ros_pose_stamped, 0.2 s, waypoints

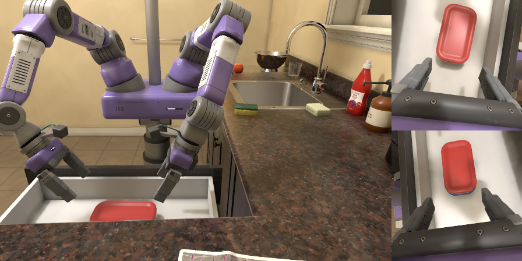R 536 -148 889, 1 58 -81, 100 0 1, 94. L 538 73 887, 1 -48 -88, -100 -1 -1, 94. Camera 1123 138 1304, -91 3 -41, 3 100 2
right_pose: {position: {x: 0.5361, y: -0.1477, z: 0.8886}, orientation: {x: -0.672, y: -0.676, z: -0.218, w: 0.212}}
right_gripper: {position: 0.0940}
left_pose: {position: {x: 0.5382, y: 0.0732, z: 0.8866}, orientation: {x: 0.687, y: -0.682, z: 0.181, w: 0.172}}
left_gripper: {position: 0.0940}

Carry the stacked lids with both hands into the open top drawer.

right_pose: {position: {x: 0.5251, y: -0.1460, z: 0.9358}, orientation: {x: -0.671, y: -0.676, z: -0.217, w: 0.214}}
left_pose: {position: {x: 0.5271, y: 0.0722, z: 0.9341}, orientation: {x: 0.687, y: -0.682, z: 0.180, w: 0.174}}
